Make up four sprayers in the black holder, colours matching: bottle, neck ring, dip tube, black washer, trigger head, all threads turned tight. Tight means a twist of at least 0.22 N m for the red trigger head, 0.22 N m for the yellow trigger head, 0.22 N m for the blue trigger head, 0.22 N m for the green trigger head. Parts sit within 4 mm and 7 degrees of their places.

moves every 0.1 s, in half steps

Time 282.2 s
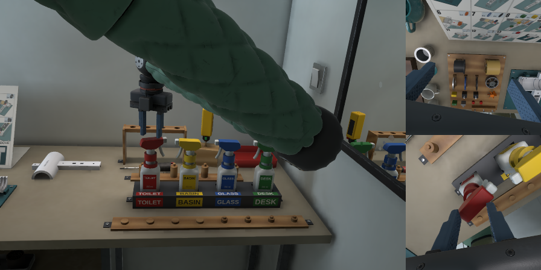C521 R468592485501600500595499469040e549550389 L260572515500600500600500491110e211521398

R500498497498392501500
R500496497501394502500
R503496498501392502500
R503498498500394500500
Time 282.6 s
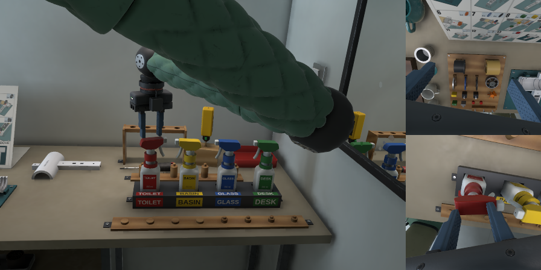C521 R468592485500600500588500548040e553542391 L260572515500600500600500491110e211521398

R500498497500392500500
R502498499500392500500
R502498499500392500500
R502506496500398500500e504474519
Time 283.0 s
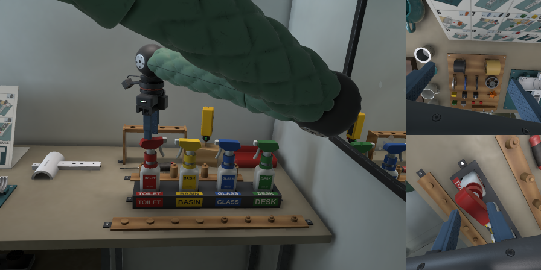C521 R468592485500600500515500599040e556536394 L260572515500600500600500491110e211521398

R500526497500424500500
R503544498500452500500
R503534498500476500500
R500514497501496502460
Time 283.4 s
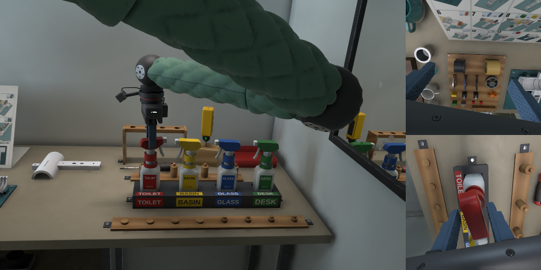C521 R468599485500600500473500596040e556534395 L260572515500600500600500491110e211521398

R500500497501524502500
R503498498500550500500
R502498499500576500500
R502498499500598500500
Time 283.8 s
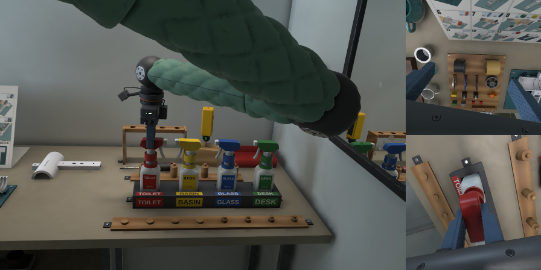C521 R468600485500600500509500600023e555538393 L260572515500600500600500491110e210521398

R500498497500604500500
R502498496500606500500
R503498498500606500500
R503498498500606500500
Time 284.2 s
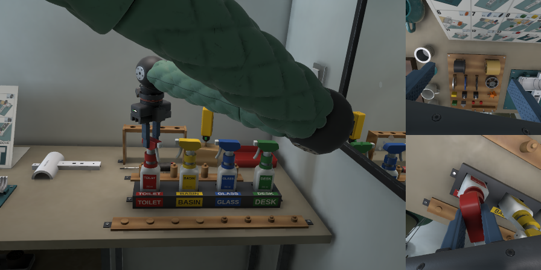C521 R468600485500600500577500563023e552545390 L260572515500600500600500491110e210521398

R500498497500604500500
R500498497500604500500e476534498
R502498499500606500500
R503498498500604500500
